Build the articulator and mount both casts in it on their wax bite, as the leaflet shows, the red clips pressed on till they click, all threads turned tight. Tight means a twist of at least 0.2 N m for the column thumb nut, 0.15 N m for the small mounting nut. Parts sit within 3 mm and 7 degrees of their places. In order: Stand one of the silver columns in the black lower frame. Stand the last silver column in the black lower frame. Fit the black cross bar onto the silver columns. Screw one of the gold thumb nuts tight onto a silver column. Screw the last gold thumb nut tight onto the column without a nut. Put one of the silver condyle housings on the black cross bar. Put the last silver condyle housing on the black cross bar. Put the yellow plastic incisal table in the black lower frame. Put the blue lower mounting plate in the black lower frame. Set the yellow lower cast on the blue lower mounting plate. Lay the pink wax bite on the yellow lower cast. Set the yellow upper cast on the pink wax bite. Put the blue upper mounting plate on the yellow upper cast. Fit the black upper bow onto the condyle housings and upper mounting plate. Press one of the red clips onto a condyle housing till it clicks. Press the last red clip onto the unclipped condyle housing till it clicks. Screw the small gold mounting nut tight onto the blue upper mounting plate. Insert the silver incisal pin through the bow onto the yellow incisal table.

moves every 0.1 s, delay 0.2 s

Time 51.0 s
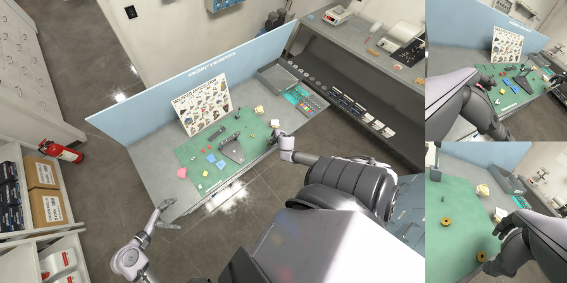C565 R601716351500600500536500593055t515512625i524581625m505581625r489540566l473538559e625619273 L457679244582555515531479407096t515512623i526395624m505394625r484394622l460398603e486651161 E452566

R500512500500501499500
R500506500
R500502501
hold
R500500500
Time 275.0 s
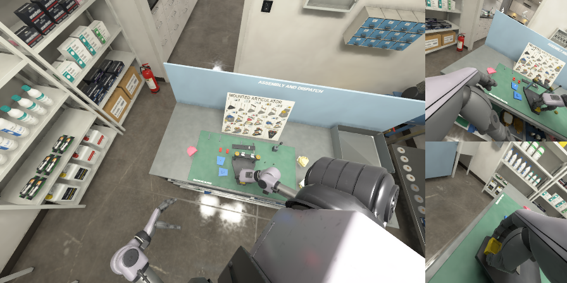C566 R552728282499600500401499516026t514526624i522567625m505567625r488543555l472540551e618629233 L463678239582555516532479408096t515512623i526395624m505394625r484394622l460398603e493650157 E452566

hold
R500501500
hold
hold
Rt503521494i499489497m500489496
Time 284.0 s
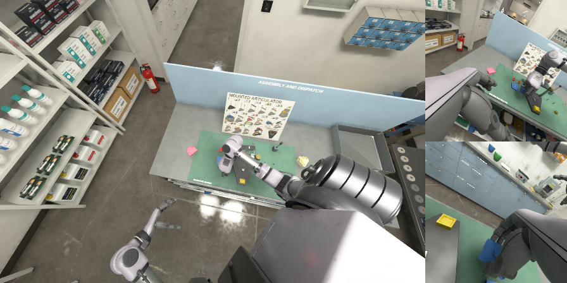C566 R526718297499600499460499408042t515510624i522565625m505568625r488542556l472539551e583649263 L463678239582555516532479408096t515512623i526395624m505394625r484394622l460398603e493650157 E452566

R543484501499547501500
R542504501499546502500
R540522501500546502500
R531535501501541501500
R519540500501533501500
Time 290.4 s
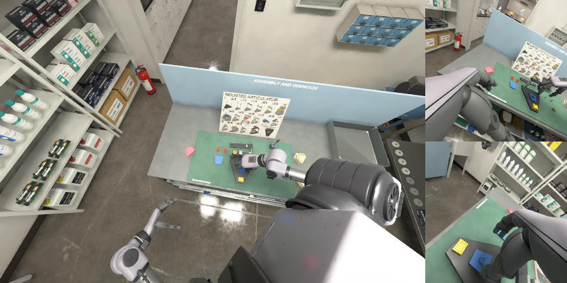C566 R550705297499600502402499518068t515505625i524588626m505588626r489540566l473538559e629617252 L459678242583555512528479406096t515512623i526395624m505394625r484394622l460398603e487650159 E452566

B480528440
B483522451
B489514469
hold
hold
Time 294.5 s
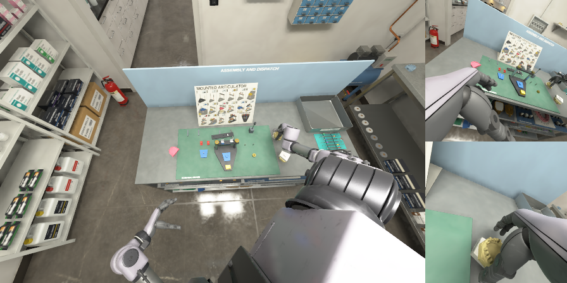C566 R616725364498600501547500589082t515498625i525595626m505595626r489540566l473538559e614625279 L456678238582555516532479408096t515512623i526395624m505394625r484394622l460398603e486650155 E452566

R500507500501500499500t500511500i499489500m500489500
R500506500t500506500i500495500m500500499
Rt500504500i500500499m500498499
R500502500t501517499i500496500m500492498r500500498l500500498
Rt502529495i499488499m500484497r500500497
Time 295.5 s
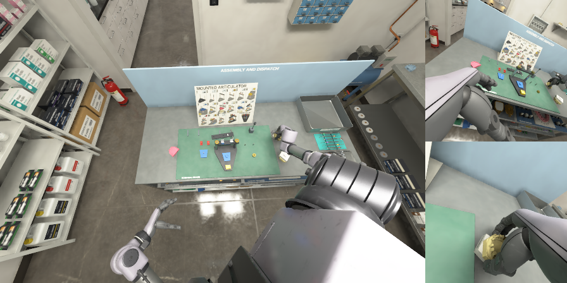C566 R616730364498600502547499588052t516514625i523580626m505583625r489540563l473538557e609629279 L456678238582555516532479408096t515512623i526395624m505394625r484394622l460398603e486650155 E452566

Rt502529493i499487498m500483496l500501498
Rt501524495i499489498m500485497r500501497l500501498
Rt501521496i499491499m500487498l500501498
R500499500t501518497i500493499m500488498l500501498
R500495500499499500500t501517497i500494499m500489498r500501499
R498490499498497501500t501517498m500488498l500501499
R489487495494490502500t501520497i499492499m500487498r500501499l500501499
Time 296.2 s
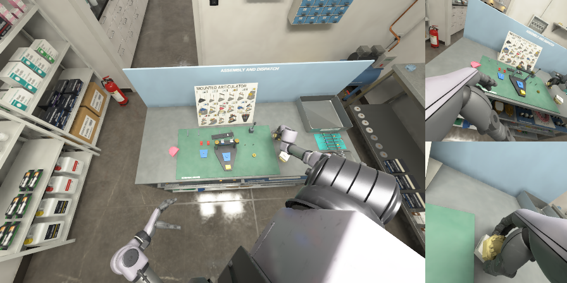C566 R616730364498600502547499588052t515513624i523579625m505582625r488541557l473539552e609629279 L456678238582555516532479408096t515512623i526395624m505394625r484394622l460398603e486650155 E452566

R480487488490483503500t502524496i499490499m500485497r500502499
R469487481485476503500t502527495i499489499m500484497
R463489475482470502500
R457492471481466500500t502526495i499490498
R455494467482463498500t502525496m500485497
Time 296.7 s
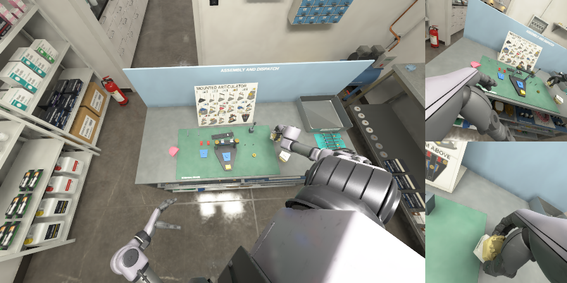C566 R608724358497599488526513596052t515513624i523578625m505582626r488543556l472540551e618621279 L456678238582555516532479408096t515512623i526395624m505394625r484394622l460398603e486650155 E452566

R454495464485461496500t502523496i499491499
R456496464489461495500m500486497
R456496463494461496500i499492499
R456496463499461498500t502522497
R459496463504460501500
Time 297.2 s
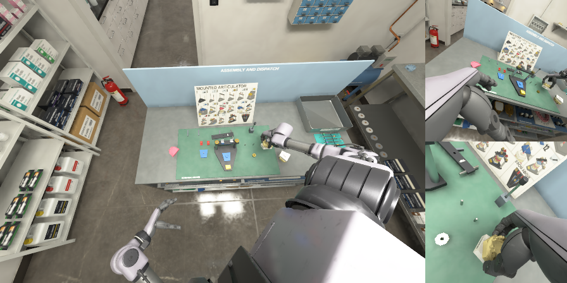C566 R587721341519592465467539586052t515513624i523578625m505582626r488543556l472540551e620618280 L456678238582555516532479408096t515512623i526395624m505394625r484394622l460398603e486650155 E452566

R461496465507460505500
R463496468509460510500
R464495471509460515500t501523496
R464495477508461519500
R463495483506462521500
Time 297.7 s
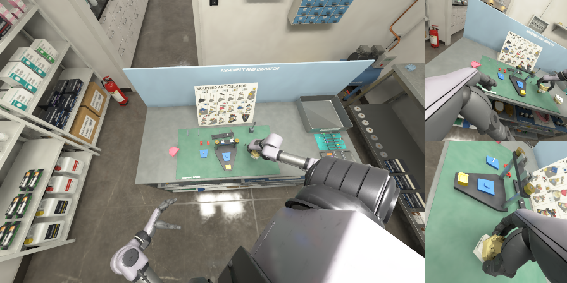C566 R566719323531595493416531545052t516513625i523578625m505581626r488543556l472540551e619624266 L456678238582555516532479408096t515512623i526395624m505394625r484394622l460398603e486650155 E452566

R459493494503472517500
R453492505501483511500
R449493514
R449494517499498502500
R456498511
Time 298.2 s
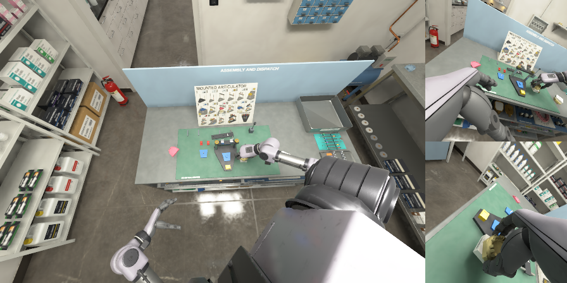C566 R545716318501599513400502494052t516513625i523578625m505582626r488543556l472540551e617625267 L456678238582555516532479408096t515512623i526395624m505394625r484394622l460398603e486650155 E452566

R461502502
R474507496500500500500
R485509496
R494509499
R499506500
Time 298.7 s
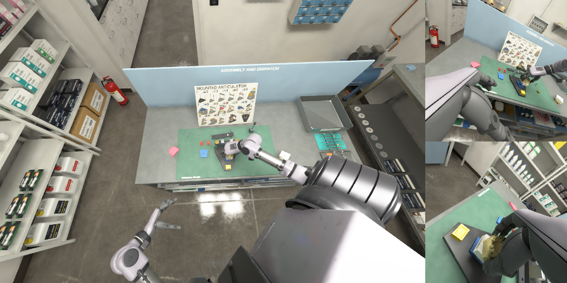C566 R524716321499599512400500492052t515513624i523578625m505582626r488543556l472540551e599640264 L456678238582555516532479408096t515512623i526395624m505394625r484394622l460398603e486650155 E452566

hold
hold
hold
R500500499503499501500
R500500499506497502500
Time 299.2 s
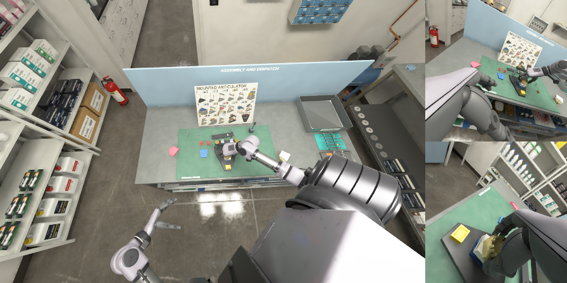C566 R522719321499599512400500492052t515513624i523578625m505582626r488543556l472540551e596642263 L456678238582555516532479408096t515512623i526395624m505394625r484394622l460398603e486650155 E452566

R500502499
R500503500502499501500
R500504500
R500504499
R500503500
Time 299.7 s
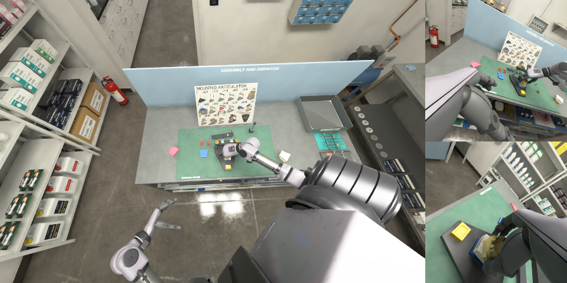C566 R522720321497598517401499489052t515513624i523578625m505582626r488543556l472540551e596642262 L456678238582555516532479408096t515512623i526395624m505394625r484394622l460398603e486650155 E452566

R499503500
R500503500
R500503500
hold
R500501501
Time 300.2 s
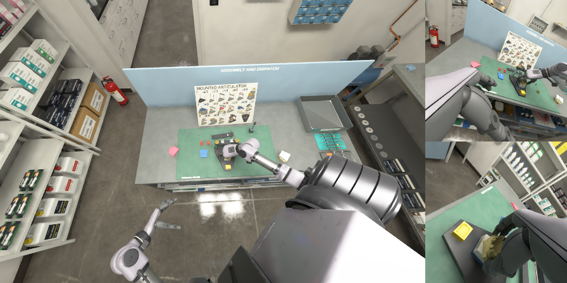C566 R522722321497598517401499489052t515513624i523578625m505582626r488543556l472540551e595643261 L456678238582555516532479408096t515512623i526395624m505394625r484394622l460398603e486650155 E452566

hold
R500500500
Rt501524496i500491499
hold
R500501500t500518497i500493499m500489498
Rt500506500i500498500m500496500
Rt500499500i500501500m500501500
hold
Ri500501500m500501500
R500500500t500499500i500501500m500501500
Rt500497500i500503500m500503500
Rt500494500i501508500m500506500r500499503l500499502
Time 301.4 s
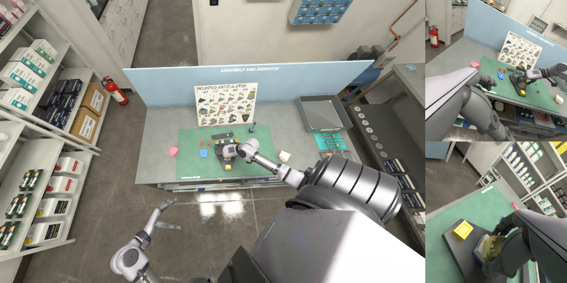C566 R522723321497598517401499489056t515511624i523580625m505584626r488543556l472540551e595643261 L456678238582555516532479408096t515512623i526395624m505394625r484394622l460398603e486650155 E452566

Rt500493500i501509500m500507499r500497506l500499504
Rt500495500m500503499r500497506l500499505
Rt500498500r500498507l500499505
Rl500499504
Rl500499504
Rr500500502
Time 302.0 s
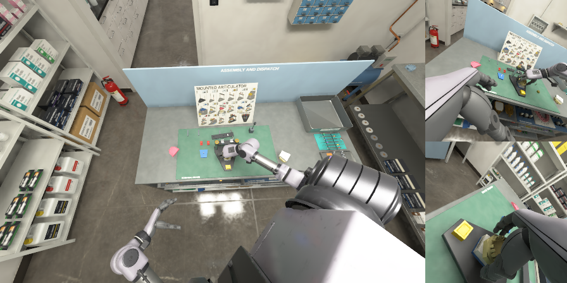C566 R522723321497598517401499489071t515504625i524589625m505590625r489540562l473539556e595643261 L456678238582555516532479408096t515512623i526395624m505394625r484394622l460398603e486650155 E452566

hold
hold
R500499500
R500496500
R500491500
R500481500
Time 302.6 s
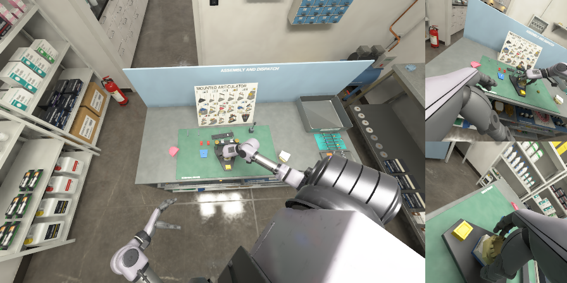C566 R522723321497598518401499489071t515504625i524589625m505589625r489540566l473538560e595643261 L456678238582555516532479408096t515512623i526395624m505394625r484394622l460398603e486650155 E452566

R500471500
R501459500
R501452500
R500458500
R499471500
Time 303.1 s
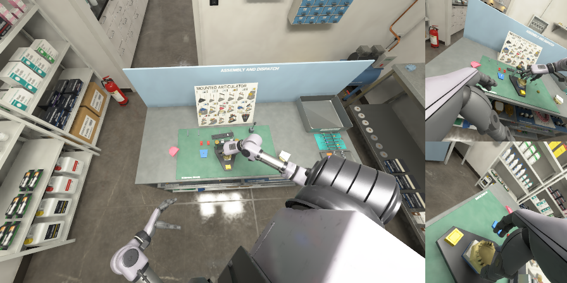C566 R522708321497598518401499489071t515504625i524589625m505589625r489540566l473538560e601639263 L456678238582555516532479408096t515512623i526395624m505394625r484394622l460398603e486650155 E452566

R499482500
R500487500
R500493500
R500498500
hold
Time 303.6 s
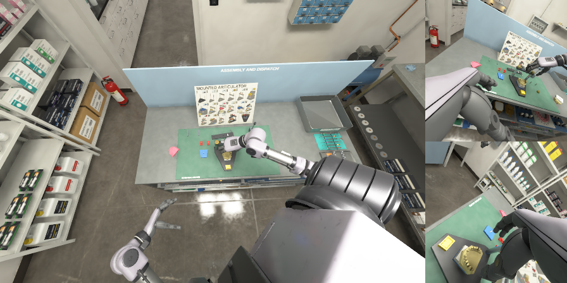C566 R522695321497598518401499489071t515504625i524589625m505589625r489540566l473538560e609633268 L456678238582555516532479408096t515512623i526395624m505394625r484394622l460398603e486650155 E452566

hold
B503501500
B512505500
B525511500
B538517500
B548521500
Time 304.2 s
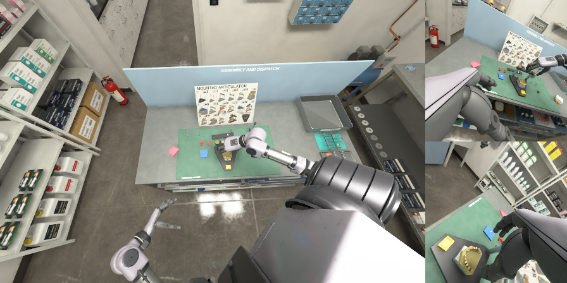C566 R523698329497598517401499489071t515504625i524589625m505589625r489540566l473538560e609635277 L457680247582555516532479408096t515512623i526395624m505394625r484394622l460398603e486653165 E452566

B555524500
B557525499
B558526499
B554524499
B547521500
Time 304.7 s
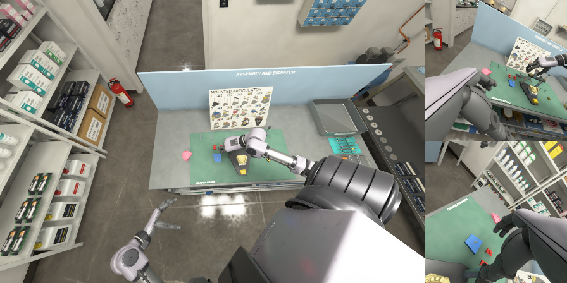C566 R520698325497598518401499489071t515504625i524589625m505589625r489540566l473538560e607635272 L454681242582555515532479408096t515512623i526395624m505394625r484394622l460398603e484653160 E452566

B537516500
B525511500
B512505500
hold
hold
